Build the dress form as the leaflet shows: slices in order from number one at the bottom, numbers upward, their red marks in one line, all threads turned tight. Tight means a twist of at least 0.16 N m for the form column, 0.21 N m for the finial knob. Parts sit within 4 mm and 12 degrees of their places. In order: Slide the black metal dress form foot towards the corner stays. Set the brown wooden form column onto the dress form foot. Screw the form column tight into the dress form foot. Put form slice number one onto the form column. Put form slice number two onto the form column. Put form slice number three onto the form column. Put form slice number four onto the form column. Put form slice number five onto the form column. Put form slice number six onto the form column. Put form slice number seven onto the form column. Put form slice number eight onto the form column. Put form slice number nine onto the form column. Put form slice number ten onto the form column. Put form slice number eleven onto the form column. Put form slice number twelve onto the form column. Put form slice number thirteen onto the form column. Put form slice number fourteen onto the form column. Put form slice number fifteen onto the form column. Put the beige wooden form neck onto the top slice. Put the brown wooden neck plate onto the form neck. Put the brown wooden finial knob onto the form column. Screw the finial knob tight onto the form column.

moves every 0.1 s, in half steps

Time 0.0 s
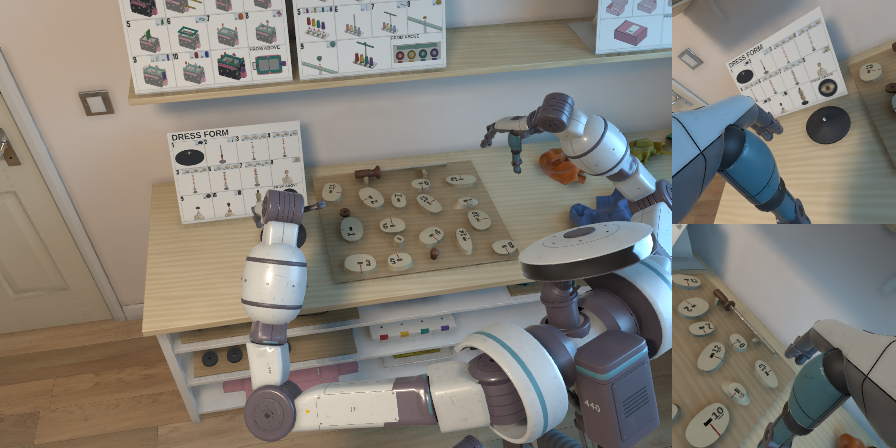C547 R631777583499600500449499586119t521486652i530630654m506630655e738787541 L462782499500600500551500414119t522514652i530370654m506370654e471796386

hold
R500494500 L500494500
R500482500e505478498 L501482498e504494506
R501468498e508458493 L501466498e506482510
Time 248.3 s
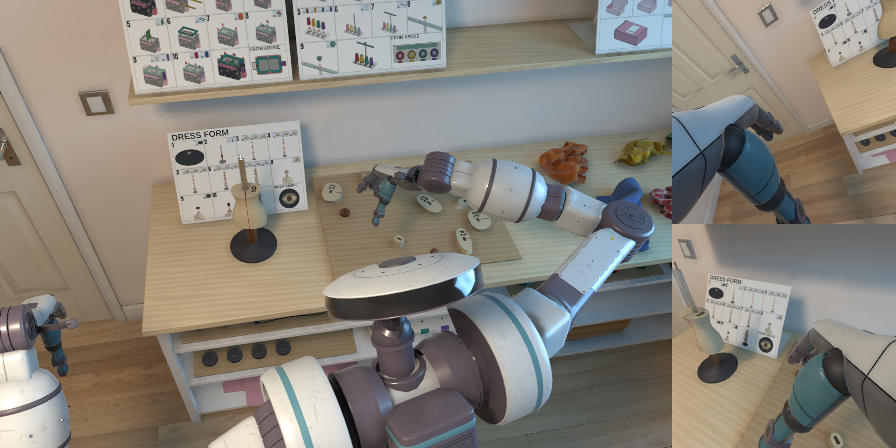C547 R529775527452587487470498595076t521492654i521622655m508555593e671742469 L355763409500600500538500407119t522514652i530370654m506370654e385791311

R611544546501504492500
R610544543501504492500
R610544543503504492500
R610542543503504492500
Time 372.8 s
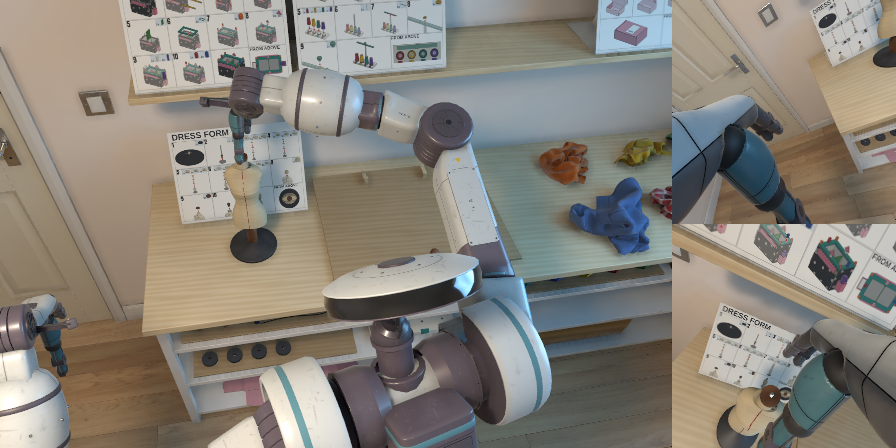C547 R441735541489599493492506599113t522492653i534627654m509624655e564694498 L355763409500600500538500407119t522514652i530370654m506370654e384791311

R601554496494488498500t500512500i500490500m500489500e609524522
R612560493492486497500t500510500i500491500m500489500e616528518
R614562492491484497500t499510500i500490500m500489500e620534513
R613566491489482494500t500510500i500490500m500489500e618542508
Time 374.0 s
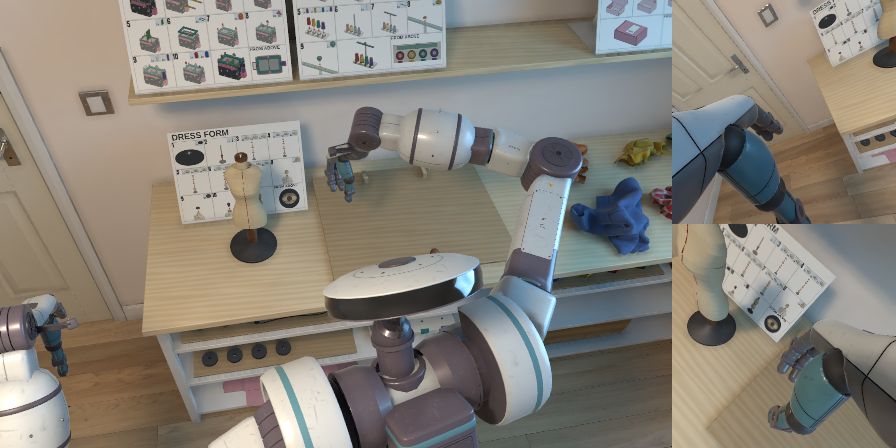C547 R508771536506597475456525586048t521524654i533593655m509591655e631717496 L355763409500600500538500407119t522514652i530370654m506370654e384792311

R610564493491476490500t500504499m500498499
R610564493491476490500t500510498i500495499m500495498e575532464
R611562491492478491500t500501500i500499500m500499500e572526461
R609562490493480489500m500502501e568524460
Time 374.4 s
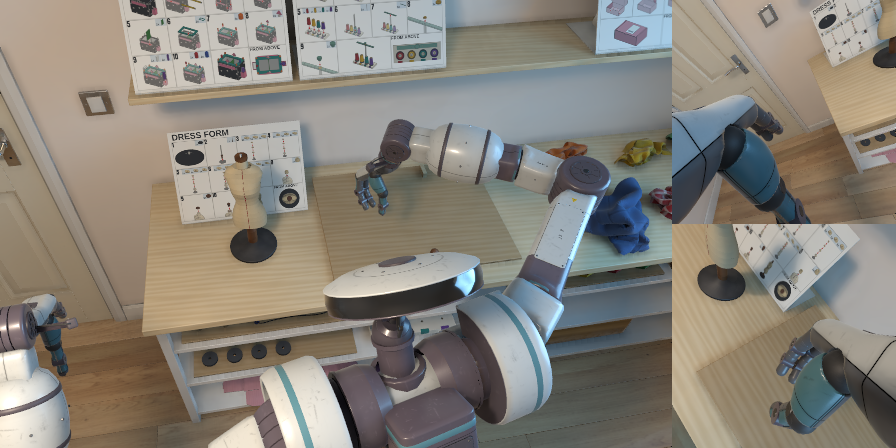C547 R534786534518594471442534574039t522529652i533589654m509587653e647725488 L355763409500600500538500407119t522514652i530370654m506370654e385791311

R609564490493480489500e565528458
R609562490492480491500e561528457
R611562491494482492500e563526451
R611564491494484492500e558526452
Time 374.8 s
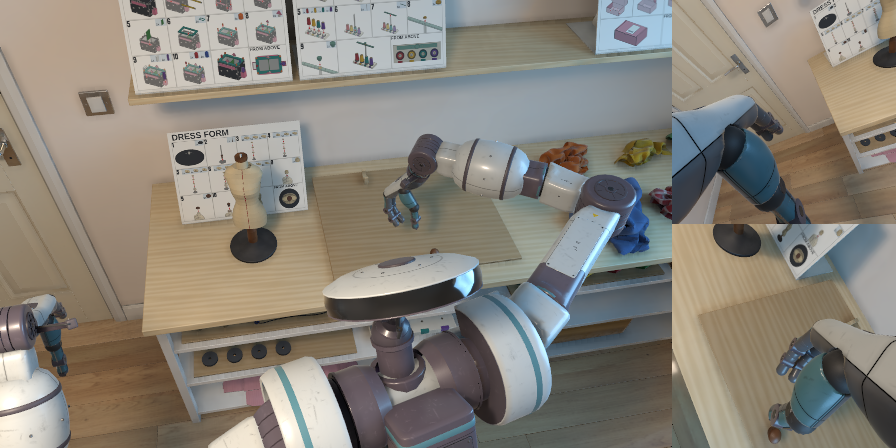C547 R558800532528591470435541564044t521526653i533590655m509590655e661731479 L355763409500600500538500407119t522514652i530370654m506370654e384792311

R609562490496486492500e552522452
R599568489496488492500e549522453
R568568493499492496500e529520470
R535570497499496497500e513520487
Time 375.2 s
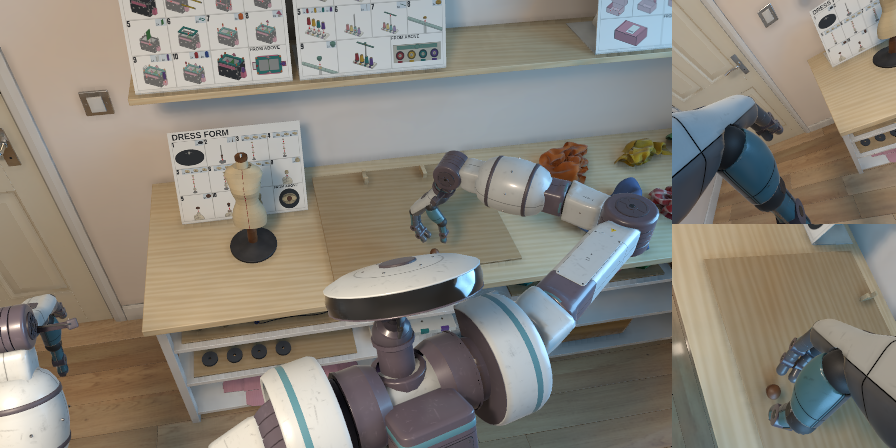C547 R578814530534589471432545557044t521526653i533590655m509590655e671735469 L356763409500600500538500407119t522514652i530370654m506370654e384792311

R510540501501498498500e500506500
hold
hold
R501498498
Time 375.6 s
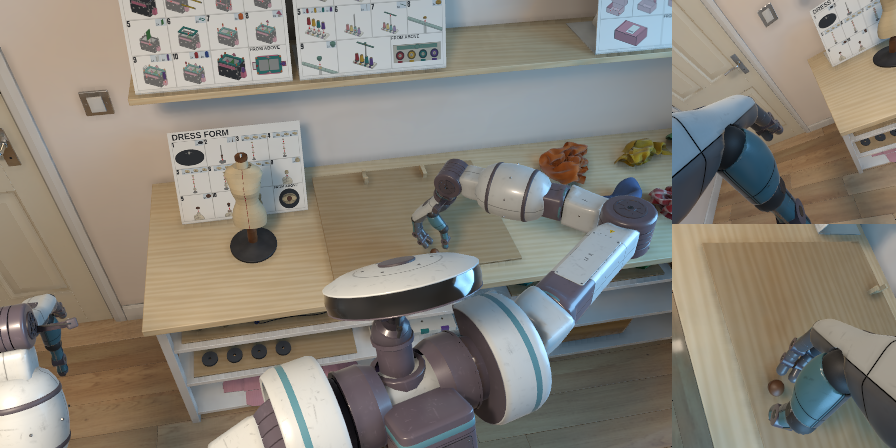C547 R579819531535589471431546557044t521526653i533590655m509590655e671736469 L355763409500600500538500407119t522514652i530370654m506370654e384791311

R503504499t500503500i500497500m500498500
R502520501t500505500i500495500m500495500
R501534503t500505500i500495500m500495500
R501538504t500505500i500495500m500495500
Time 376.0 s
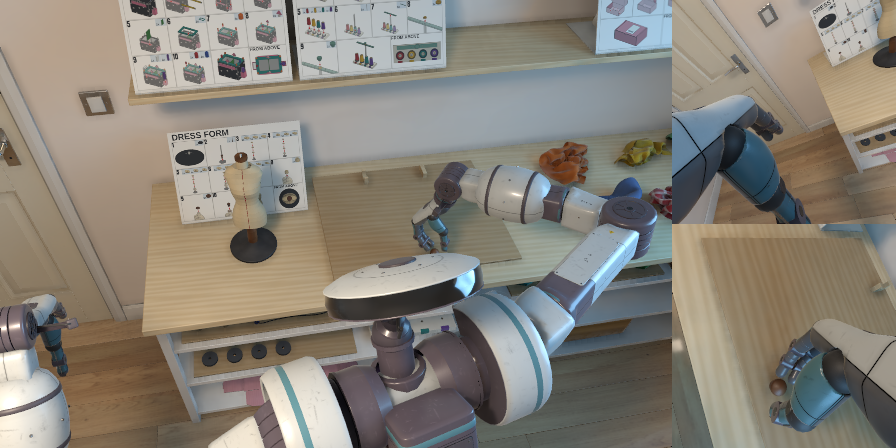C547 R580823530536589471431546557036t522530653i533586655m509586655e671737470 L355763409500600500538500407119t522514652i530370654m506370654e384791311

R499534502t500504500i500495500m500495500
R500526500t500504500i500494500m500495500
R500514500t500504500i500494500m500495500
R500506500t500504500i500494500m500495500
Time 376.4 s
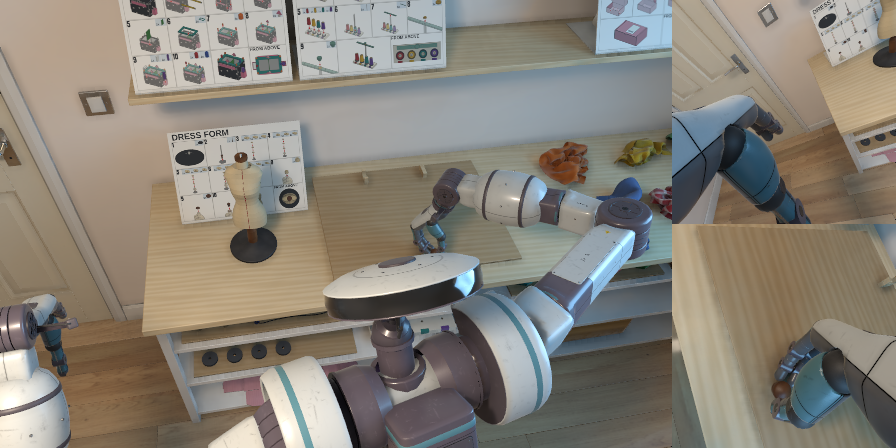C547 R579828531535589471431546557025t522535653i533579655m509580655e670739471 L355763409500600500538500407119t522514652i530370654m506370654e384791311

Rt500504500i500494500m500495500
Rt499500500i500497500m500495500
Rt500503499i500498499m500499499
Rt500508498i500497499m500499499
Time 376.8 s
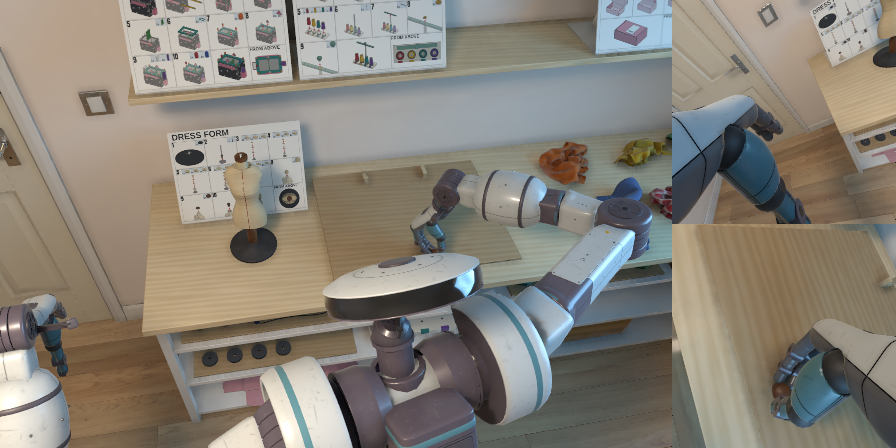C547 R579828531535589472431545557021t521535654i534575655m509576655e670739471 L355763409500600500538500407119t522514652i530370654m506370654e384791311

Rt501512497i499496498m500498498
Rt501512497m500496498
Ri499495498m500495498
hold
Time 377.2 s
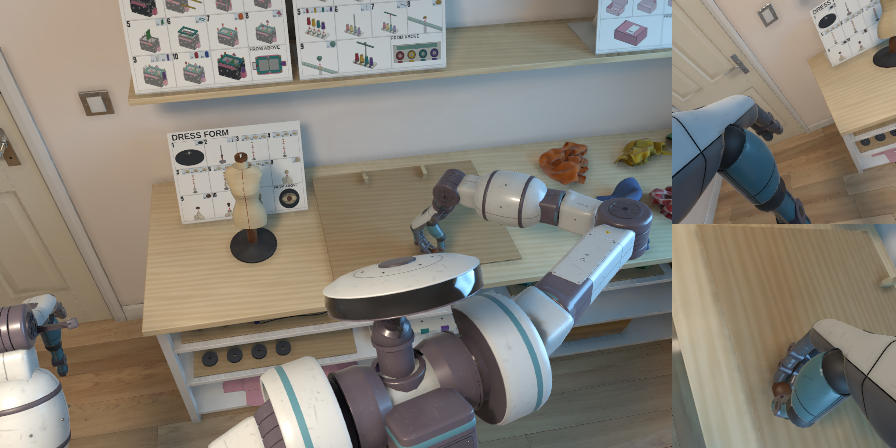C547 R579828531535589472431545557019t521537653i534575654m509577654e670739471 L355763409500600500538500407119t522514652i530370654m506370654e384791311

hold
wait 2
R499464502
R493426502
R468402506e487472513
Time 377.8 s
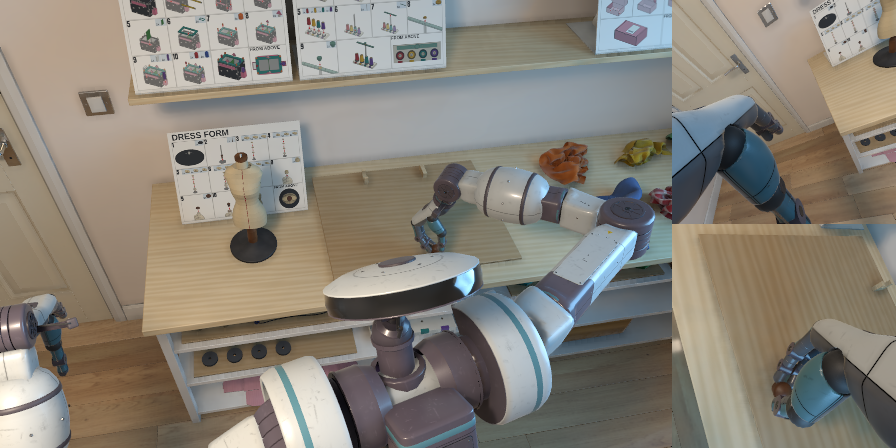C547 R579824531535589472431545557019t521537653i534575654m509577654e671737470 L355763409500600500538500407119t522514652i530370654m506370654e384791311

R442404510e468468532
R413412515e447470550
R397424518e431472561
R389430517498502499500e421470564
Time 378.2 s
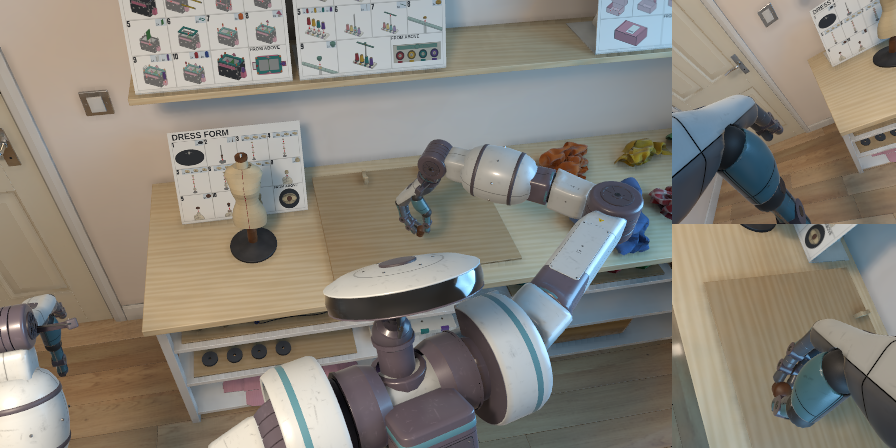C547 R563803534535589472431545557019t521537653i534575654m509577654e661731479 L355763409500600500538500407119t522514652i530370654m506370654e385791311

R389428517e416464562
R389426515
R389426515
R389428515
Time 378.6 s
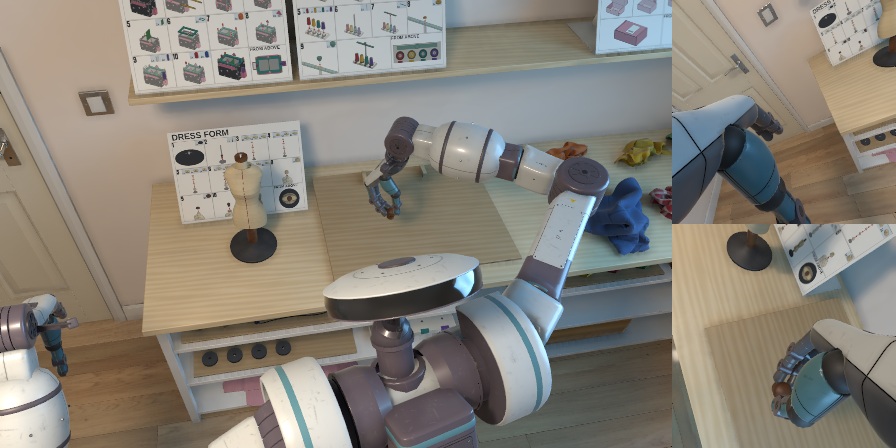C547 R540787537535589471432546557019t521537653i534575654m509577654e643724491 L355763409500600500538500407119t522514652i530370654m506370654e384791311

R391430518e403462543
R391430518500502500500e403460537
R389428517e396456533
R389428515
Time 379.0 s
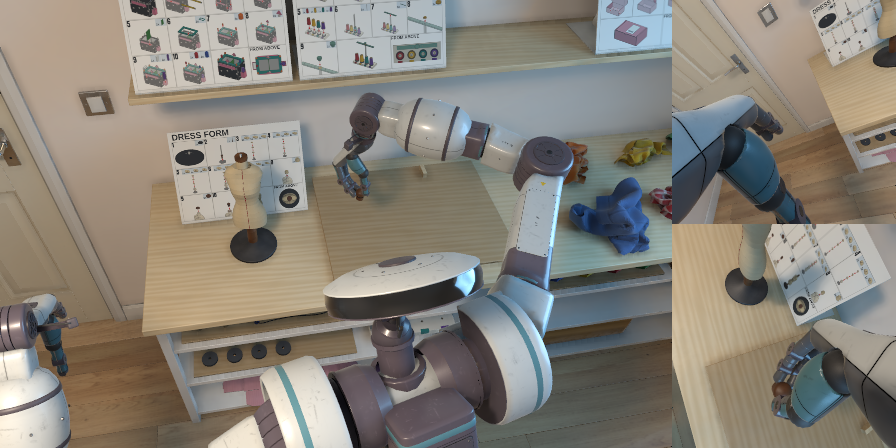C547 R517772541535589470432546558019t521537653i534575654m509577654e621716499 L355763409500600500538500407119t522514652i530370654m506370654e384791311

R391428516502502501500
R391428516
R391430516e387460510
R391430516e383456503
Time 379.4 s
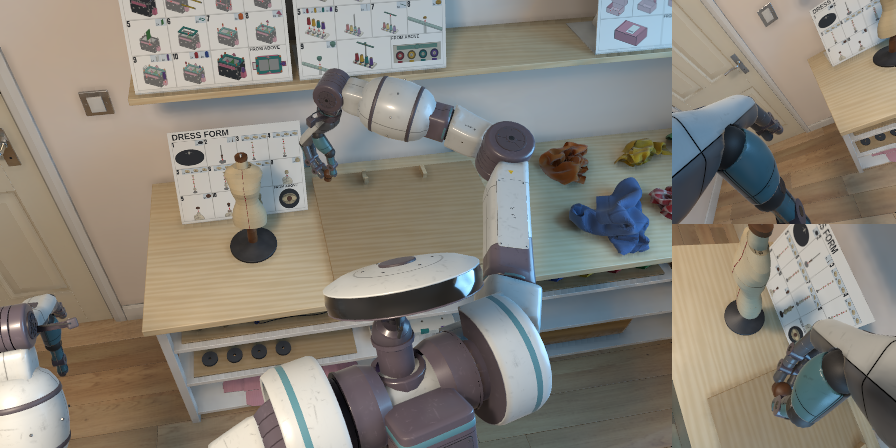C547 R494757544535589470433546558019t521537653i534575654m509577654e598709503 L355763409500600500538500407119t522514652i530370654m506370654e384791311

R389428515t502511497
R388430513
R387432510502502501500
R385440503e367468474
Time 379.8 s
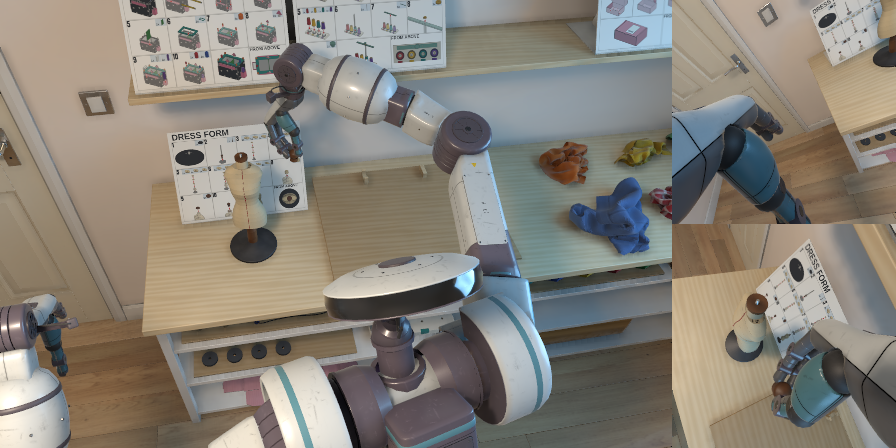C547 R473744547535589469433546558018t522537653i534575654m509577654e571702502 L355763409500600500538500407119t522514652i530370654m506370654e384791311

R384448495e366472465
R397458486e381480464
R417472485e405490468
R454484491
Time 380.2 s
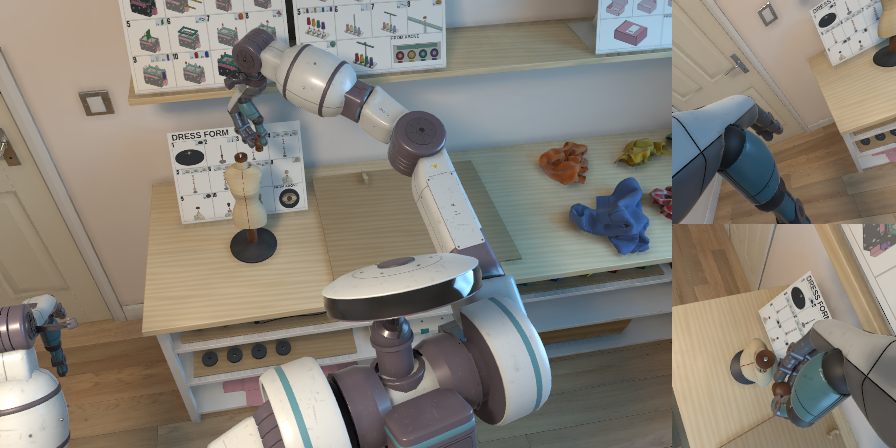C547 R448733545534589469434546559018t522538653i534575654m509577654e546697495 L355763409500600500538500407119t522514652i530370654m506370654e384791311

hold
hold
hold
hold
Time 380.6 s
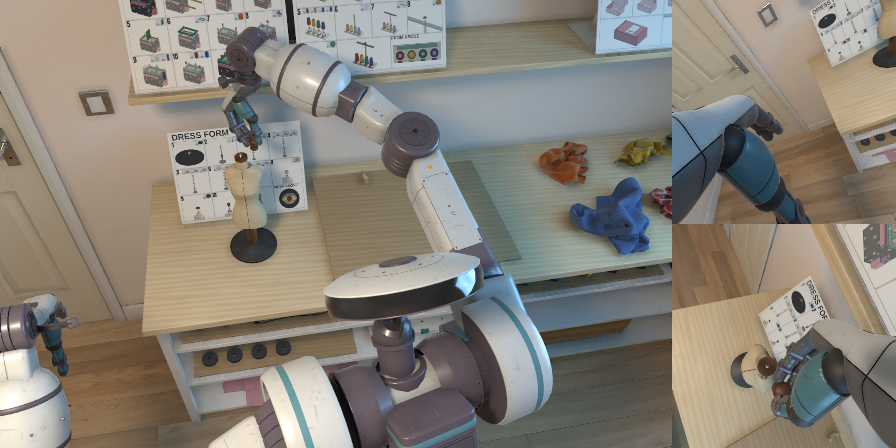C547 R447733545534589470433546559018t522538653i534575654m509577654e544697494 L356763409500600500538500407119t522514652i530370654m506370654e384791311

hold
R496500499
R496500499
hold
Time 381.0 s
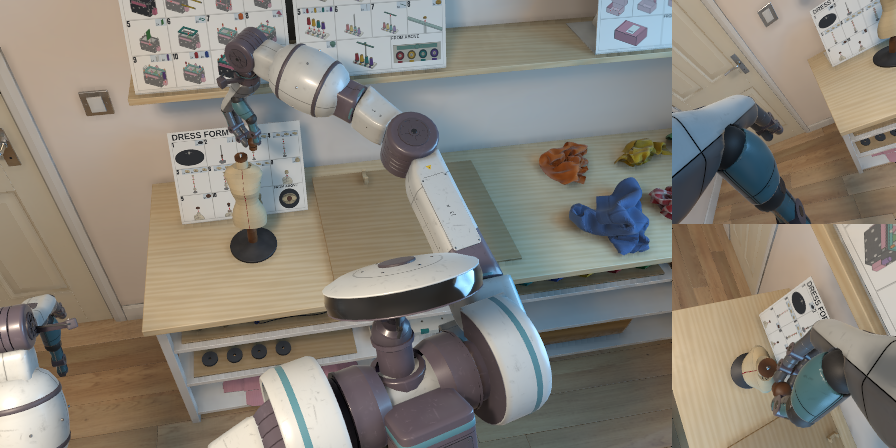C547 R446733544534589470433545559018t522538653i534575654m509577654e543697494 L355763409500600500538500407119t522514652i530370654m506370654e384791311

hold
hold
hold
R499500504
R499500508
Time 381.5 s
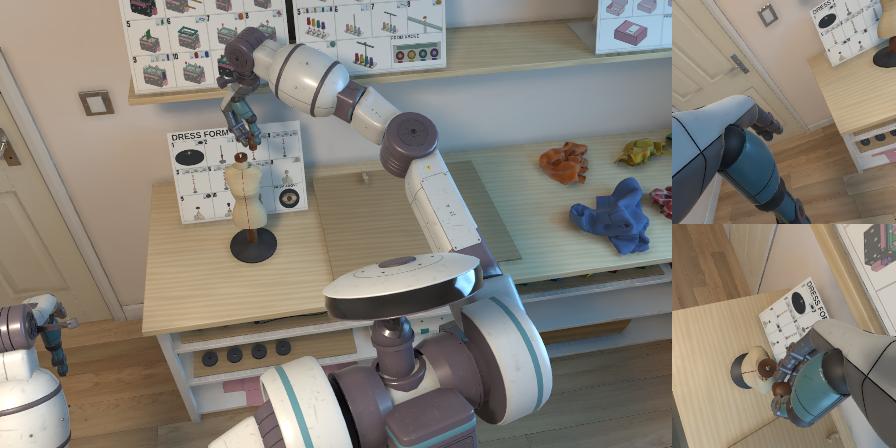C547 R446733545534589470433545559018t522538653i534575654m509577654e543697494 L355763409500600500538500407119t522514652i530370654m506370654e384791311

hold
R499502502
hold
R500500500
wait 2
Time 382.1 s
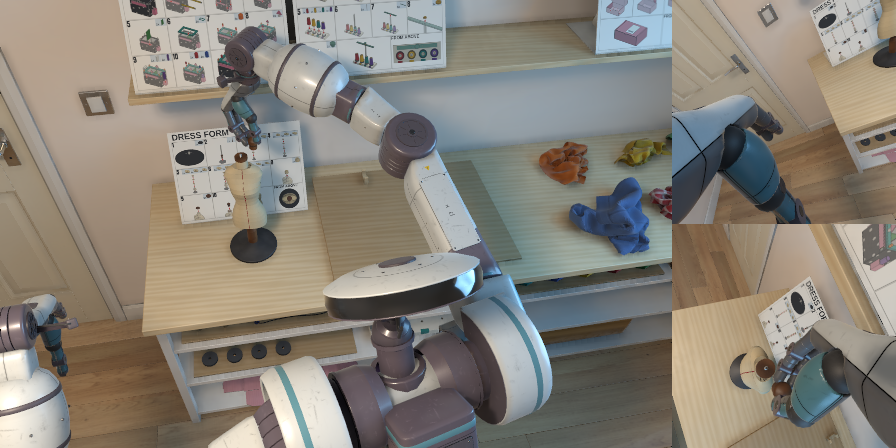C547 R446733545534589470433545559018t522538653i534575654m509577654e542698494 L355763409500600500538500407119t522514652i530370654m506370654e384791311

hold
R502500501
hold
hold
hold
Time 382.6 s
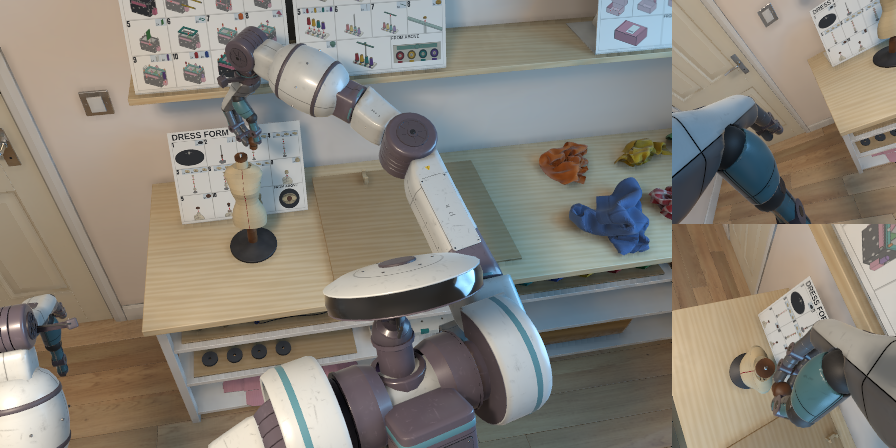C547 R446733545534589470433545559018t522538653i534575654m509577654e542698494 L355763409500600500538500407119t522514652i530370654m506370654e384791311

R478504497500500494500
R458508492500500487500
R448512487501500484500
R456512487503500486500
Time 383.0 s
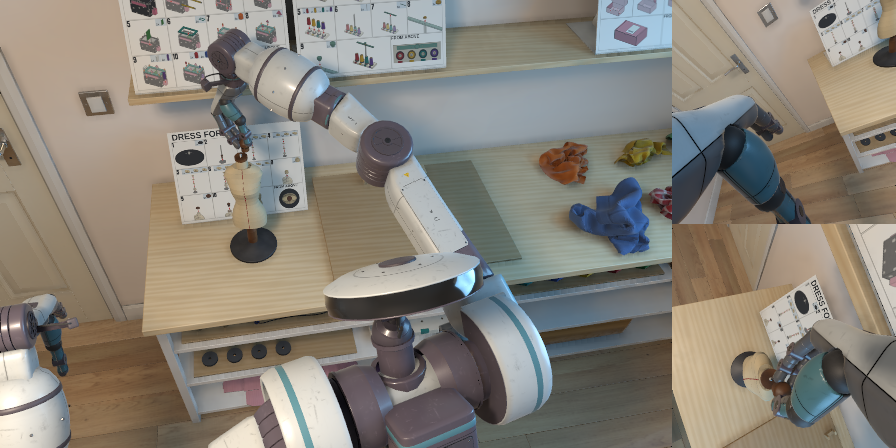C547 R439734544541586470437551559018t522538653i534575654m509577654e529699488 L355763409500600500538500407119t522514652i530370654m506370654e384791311

R473512491503500491500
R492510497501500496500
R501510503
R501512503
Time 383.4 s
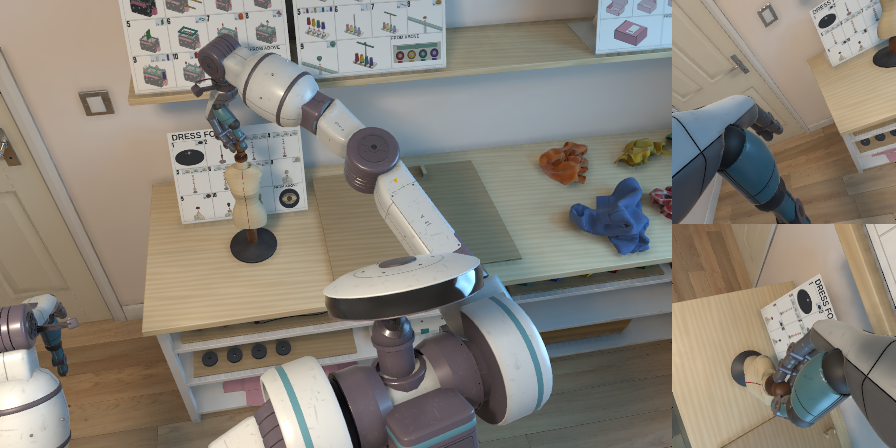C547 R437737544543585470439552559018t522537653i534575654m509577654e522701484 L356763409500600500538500407119t522514652i530370654m506370654e384791311

R498512499
R497514497
hold
hold
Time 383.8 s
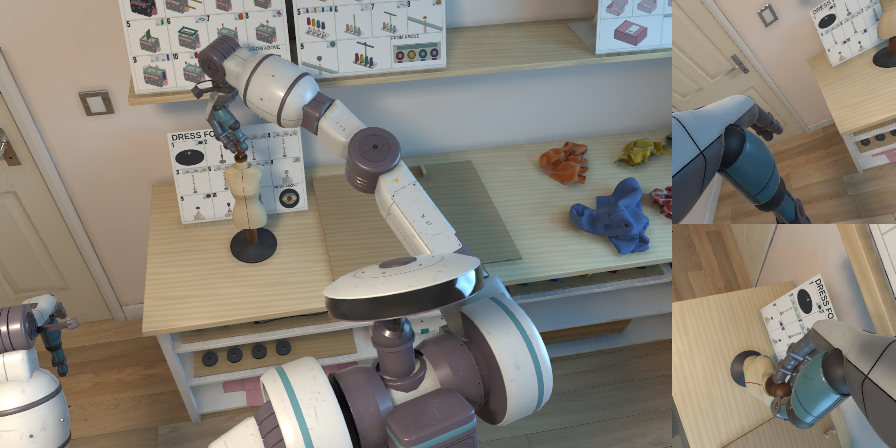C547 R437737543544585471439552560019t522536653i534573654m509576654e522701485 L356763409500600500538500407119t522514652i530370654m506370654e385791311

R497512501i500498500
hold
hold
R498506499
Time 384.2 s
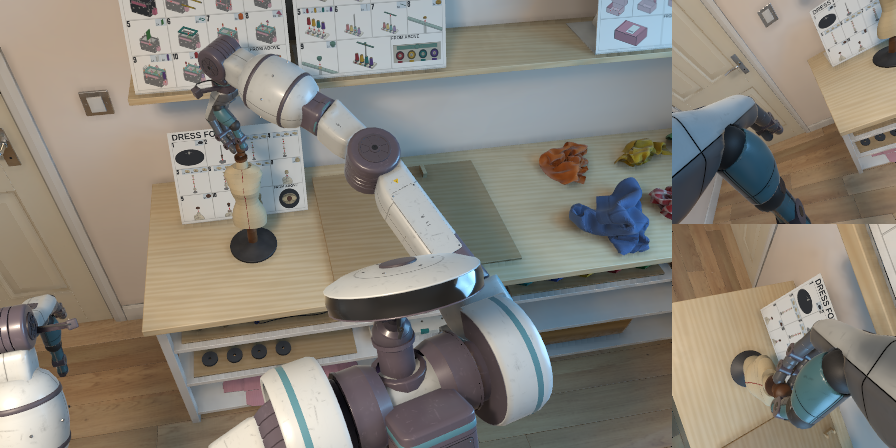C547 R437737543544585471439552560019t522535653i534573654m509576654e522701485 L355763409500600500538500407119t522514652i530370654m506370654e385791311

R498502499
R498500499
R498498499
R498498499
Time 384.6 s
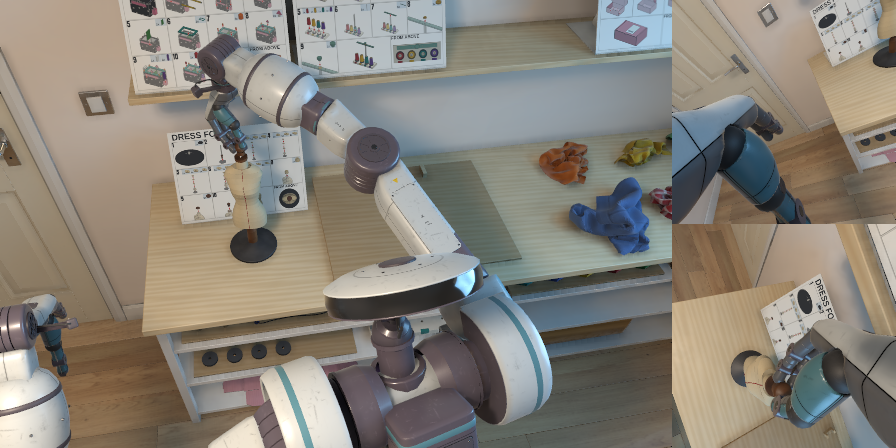C547 R437737543544585470439552559019t522537653i534575655m509577654e522701485 L355763409500600500538500407119t522514652i530370654m506370654e384791311

Ri499496499m500495498
hold
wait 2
R500502500
R500506500
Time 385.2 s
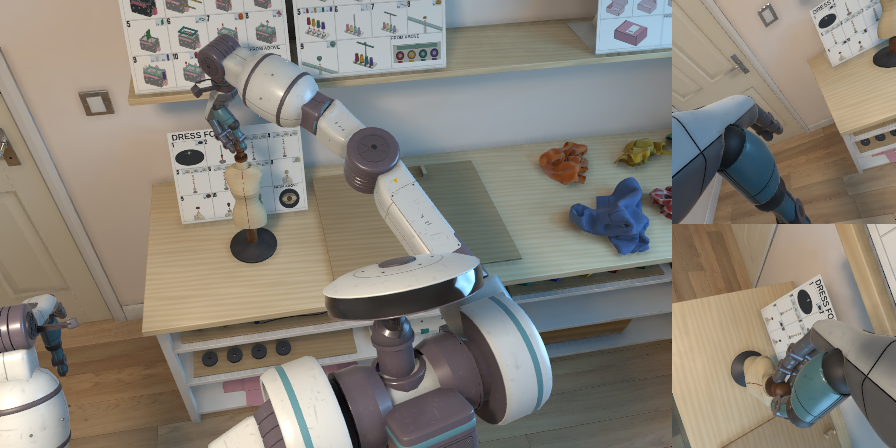C547 R437737543543585470439552559019t522537653i534575655m509577654e522701485 L355763409500600500538500407119t522514652i530370654m506370654e384791311

R500508500
R499508502
R499506502
R500506500t501510498i499494498m499494498
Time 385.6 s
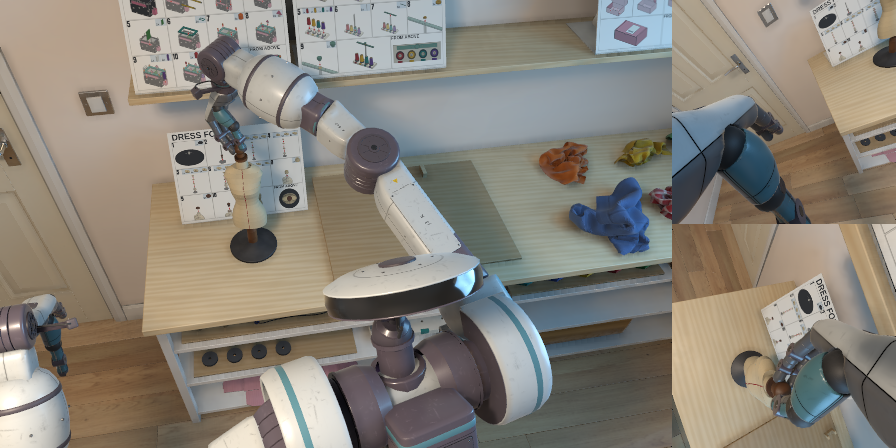C547 R437738543544585470439552559018t523538653i534576655m509577654e522701485 L355763409500600500538500407119t522514652i530370654m506370654e384791311

hold
hold
R501504503500506500500t501512497i498494498
R501502503500514500500t501514497i498493498m500494498
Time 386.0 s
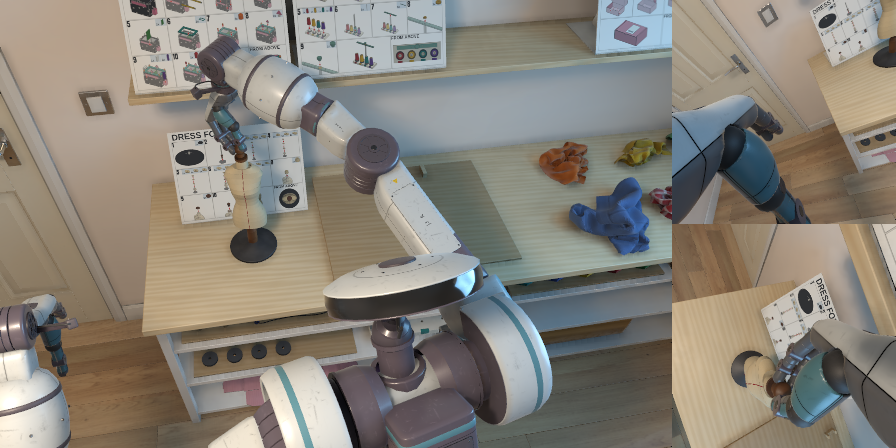C547 R436738543543585470439552560018t522538653i534575655m508576654e522702485 L355763409500600500538500407119t522514652i530370654m506370654e384791311

R505502504500530500500e506492502
R507502504500548500500m500493497
R510504508502574501500
R513504506502596501500
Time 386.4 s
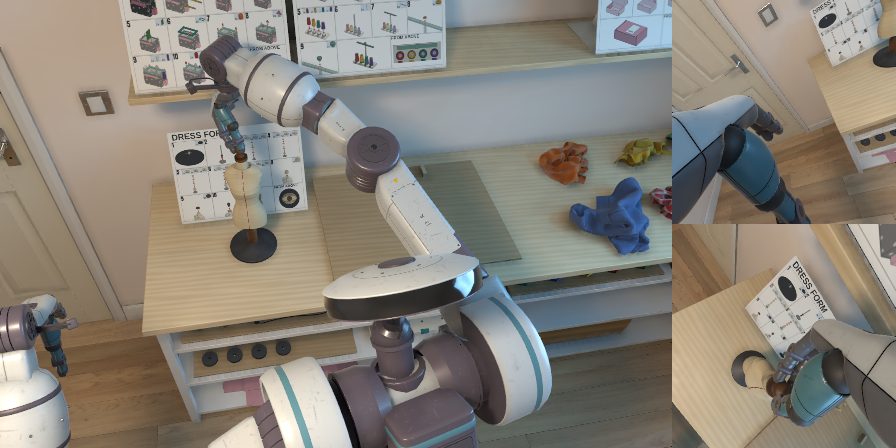C547 R437738544531585457463552577018t522538653i534575655m509577654e523700485 L355763409500600500538500407119t522514652i530370654m506370654e384791311

R515504505500608500500e533488515
R516504501500608500500e537484517
R515504499501606498500e538468506
R515502494501604498500e533452496
